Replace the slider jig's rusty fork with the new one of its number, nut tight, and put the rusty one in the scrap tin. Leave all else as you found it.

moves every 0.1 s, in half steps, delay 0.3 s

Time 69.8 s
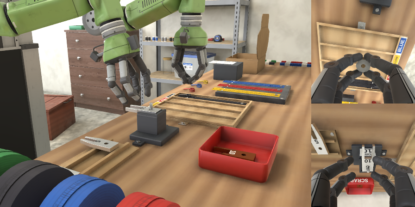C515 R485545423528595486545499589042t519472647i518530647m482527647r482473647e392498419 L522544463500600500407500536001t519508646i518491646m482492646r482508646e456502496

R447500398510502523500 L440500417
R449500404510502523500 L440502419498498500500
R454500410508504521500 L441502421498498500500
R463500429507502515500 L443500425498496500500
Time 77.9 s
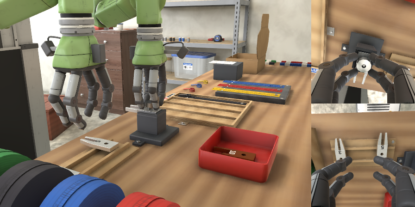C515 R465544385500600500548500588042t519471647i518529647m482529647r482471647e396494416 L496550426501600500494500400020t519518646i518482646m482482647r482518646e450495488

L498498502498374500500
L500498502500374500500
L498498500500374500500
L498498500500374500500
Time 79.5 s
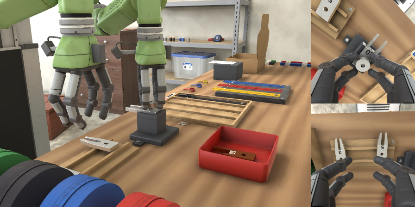C515 R465544385500600500548500588042t519471647i518529647m482529647r482471647e396494416 L496550426500600500462500593020t519518646i518482646m482482647r482518646e451503487

L498498502500424500500t500496500i500505500m500506500r500496500
Lt500496500i500505500m500505500r500496500
Lt500496500i500501500r500496500
Lt500499500i500501499m500501499r500498500
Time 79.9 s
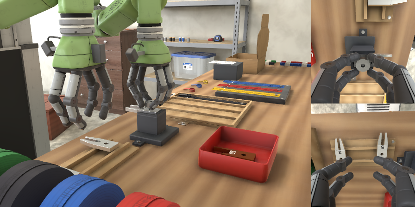C515 R465544385500600500548500588042t519471647i518529647m482529647r482471647e396494416 L496549426500600500409500541013t519515646i518486647m482485647r482516646e451503486

L498500502t500497499i500507498m500506498r500495499
Lt500496498i500509497m500507497r500495498
L500500502500524500500
L498500502500568500500t500496499i500508497m500506498r500495498
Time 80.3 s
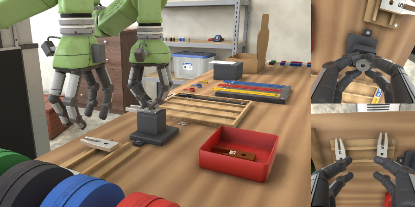C515 R465544385500600500548500588042t519471647i518529647m482529647r482471647e395494416 L496549426500600500404500529007t519511646i518488647m482490646r482511646e451504486

L498498502500602500500t500496499i500508497m500506498r500495498
L498498502500616500500t499496498i500509496m500507497r500493497
L498498502500618500500t499495498i500510496m500508497r500492497
L498498502500618500500t499494498i500512495m500509496r500490496
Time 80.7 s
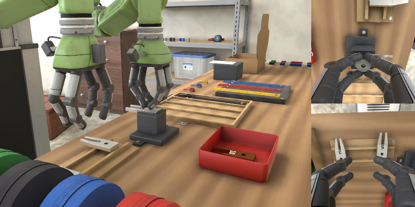C515 R465544385500600500548500588042t519471647i518529647m482529647r482471647e395494416 L496550426500600500424500565000t519508645i518492646m482494645r482508645e451503486

L498498502500618500500
L498498504500618500500
L498498504500616500500i500510496m500507497r500493497
L498498502500616500500t500497499i500507497m500504498r500496499
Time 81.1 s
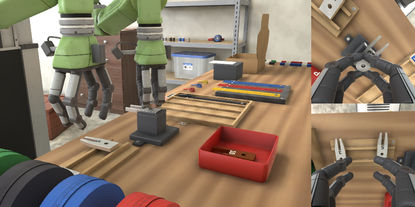C515 R465544385500600500548500588042t519471647i518529647m482529647r482471647e395494416 L496550426500600500487500599000t519507645i518493646m482495645r482507645e451502487

L498498502500616498500t500499499i500505498m500502499r500498499
L498498504500618498500t499499500i500504499m500501500r500499500
L500500504502616500500t499500500i500503499m500500499r500499500
L500500504502616500500i500502499m500499500r500499500
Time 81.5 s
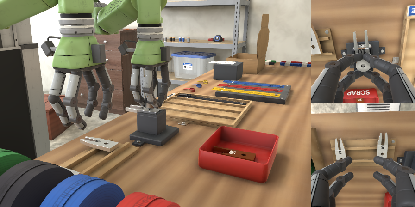C515 R465544385500600500548500588042t519471647i518529647m482529647r482471647e395494416 L496550426500600500572500569000t519507645i518492646m482495645r482507645e450501487

L498500504500618500500i500502499r500501500
L498500504500618500500t500501500
L500500504500618500500i500501499m500499500
L500500504500616500500i500501500
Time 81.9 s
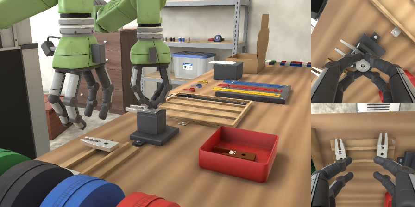C515 R465544385500600500548500588042t519471647i518529647m482529647r482471647e395494416 L496550426501600500600499504000t519507646i518492646m482494645r482507645e450499487

L500500502500616498500t499498499i500504498m500502499r500497499
L500500502500618498500t499495498i500509496m500507497r500492497
L500500504502618500500t499493497i500512495m500510496r500489496
L500498502502616500500i500512495m500510496
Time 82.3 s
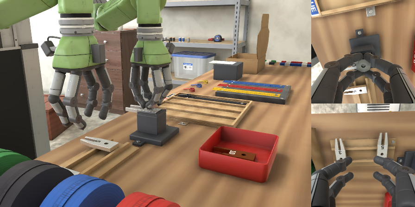C515 R465544385500600500548500588042t519471647i518529647m482529647r482471647e395494416 L496550426500600500562499421000t519508646i518492646m482493645r482508645e450497488

L500498502500616500500i500510496
L500498502500616500500t500495498i500508497m500506497r500492497
L500498502500616500500t500497499i500506498m500504499r500495498
L500498502500618500500t500498499i500504498m500502499r500497498
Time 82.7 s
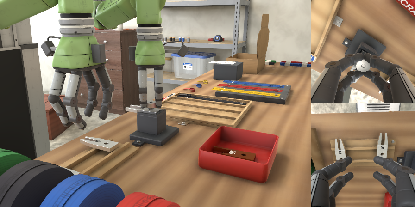C515 R465544385500600500548500588042t519471647i518529647m482529647r482471647e396494416 L496550426500600500483500401000t519507645i518493645m482495645r482507645e450495488

L500500502500618500500t499499500i500503499m500500499r500498499
L498500502500616500500t499504500i500497500m500495500r500503500
L498500502500592500500t499509501i500491501m500489502r500508501
L498500502500548500500t499510501i500490501m500488502r500510501
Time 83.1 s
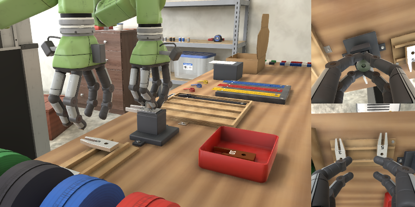C515 R465544385500600500548500588042t519471647i518529647m482529647r482471647e396494416 L496550426500600500415500447000t519508646i518493646m482495645r482508646e450492488

Lt499509501i500490501m500489502r500509501
Lt500505500i500495500r500505500
Lt500501500m500498500r500501500
L498498500500474500500
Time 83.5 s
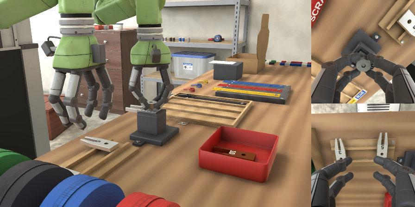C515 R465544385500600500548500588042t519471647i518529647m482529647r482471647e396494416 L496550426501600500401501486015t518516647i518485647m482485646r482515646e450491488

L500498500500426500500
L500498500500390500500
L500498502498376500500
L498500502498374498500
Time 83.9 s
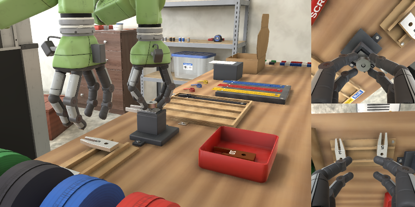C515 R465544385500600500548500588042t519471647i518529647m482529647r482471647e396494416 L496550426500600500407500464021t518518647i518482647m482482647r482518646e450492488

L498500502500374498500
L498498500500374500500
L498498500498376500500
L498498500498376500500
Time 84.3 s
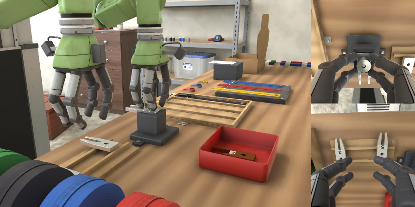C515 R465544385500600500548500588042t519471647i518529647m482529647r482471647e396494416 L496550426501600500470500405021t518518647i518482647m482482647r482518646e450495488

L498500502500374500500
L500498502500374500500
L500498502500374500500
L498500502498376500500
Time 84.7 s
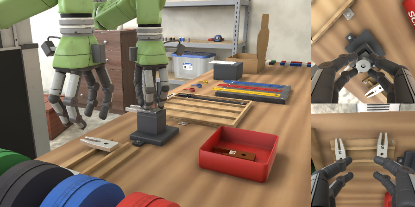C515 R465544385500600500548500588042t519471647i518529647m482529647r482471647e396494416 L496550426501600500545499411021t518518647i518482647m482482647r482518646e450496488

L498500502500376500500
L498500502500374500500
L498498500500374500500
L498500500498374500500
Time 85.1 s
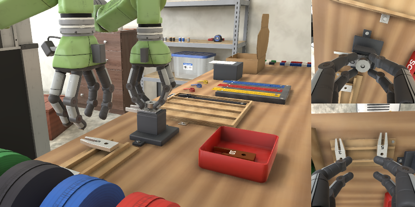C515 R465544385500600500548500588042t519471647i518529647m482529647r482471647e396494416 L496550426501600500600499491021t518518647i518482647m482482647r482518646e450499487

L500498500498376500500
L498500502500376500500
L498498502500374500500
L498498502498374500500
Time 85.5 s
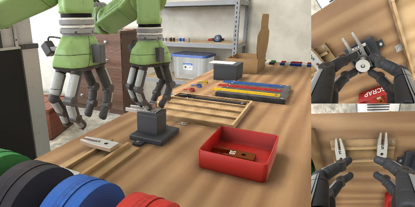C515 R465544385500600500548500588042t519471647i518529647m482529647r482471647e396494416 L496550426501600500569500572021t518518647i518482647m482482647r482518646e450501487

L500498502498374500500
L498500502500376500500
L498500500500374500500
L500498500498374500500t500495500i500505500m500505500r500495500
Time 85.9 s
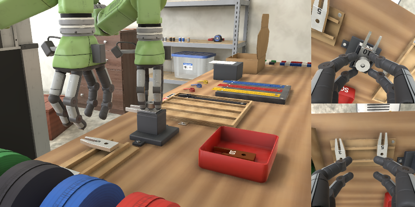C515 R465544385500600500548500588042t519471647i518529647m482529647r482471647e396494416 L496550426501600500498500600021t518518647i518482647m482482647r482518646e450502487

L498498502498376500500
L498498502500402500500t500495500i500505500m500505500
L498500502500448500500t500495500i500505500m500506500r500495500
Lt500499500i500501500m500502500r500499500
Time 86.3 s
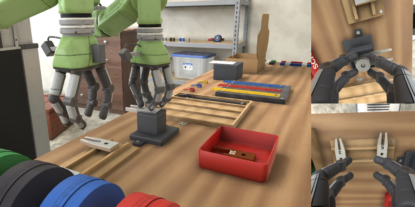C515 R465544385500600500548500588042t519471647i518529647m482529647r482471647e396494416 L496550426500600500421500561017t518516647i518483647m482483647r482516647e451503487

Lt500497499i500506498m500506498r500495498
Lt500497498i500506497m500505497r500494497
L498500502500526500500i500505498m500504498r500496498
L498498502500570500500t500496499i500506498m500504499r500495499
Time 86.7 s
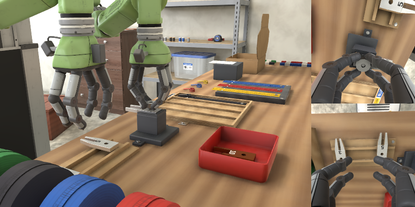C515 R465544385500600500548500588042t519471647i518529647m482529647r482471647e395494416 L496550426500600500405500531009t518512647i518487647m482489647r482512646e451504487

L498498502500602500500t500496499i500507498m500505499r500495499
L498498502500614500500t500496498i500508497m500505498r500494498
L498498502502618500500t500494498i500509497m500507497r500492497
L500498502500618500500i500510496m500508496r500491496
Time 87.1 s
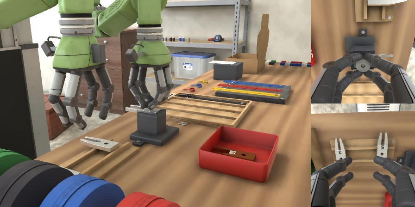C515 R465544385500600500548500588042t519471647i518529647m482529647r482471647e395494416 L496550426500600500419500559003t519509646i518490645m482493645r482508645e451504487

L500498502500618500500t500494498i500511496m500509496r500490496
L498498502500616500500t499494498m500510496
L498498502500616498500i500511495
L498500502500616500500
